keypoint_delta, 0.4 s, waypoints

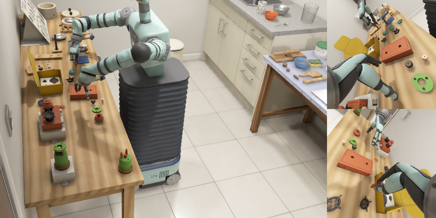R -438 1016 1799, 0 100 0, -29 0 -96, 0, tips 13 30 105, 14 48 106, 5 37 59. L -350 1059 1538, 1 100 0, 65 0 -76, 81, tips 13 10 103, 18 -89 104, 3 -90 105. Base. Camera 1164, 4 59 81, 100 -7 0

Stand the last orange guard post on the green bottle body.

R500500499502500504499500495t500505499i501496499m500500500 L500501499 B497602498
